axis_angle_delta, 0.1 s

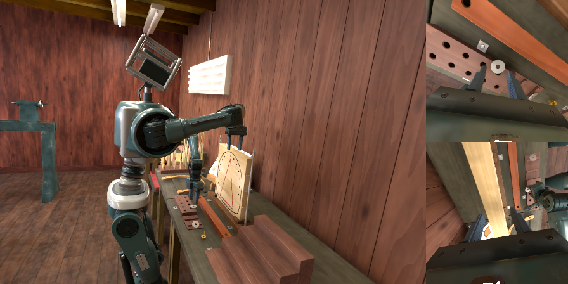R 504 64 387, 0 0 -100, -100 -2 0, 56. L 308 115 69, -1 0 -100, 33 -95 0, 45. Base. Camera -55 -1059 653, 35 92 -19, 94 -34 8

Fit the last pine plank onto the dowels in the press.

right position: -3.4 -1.5 1.0
left position: 0.0 -0.1 -0.5; rotation: 0.00 -0.06 -1.00 1.1
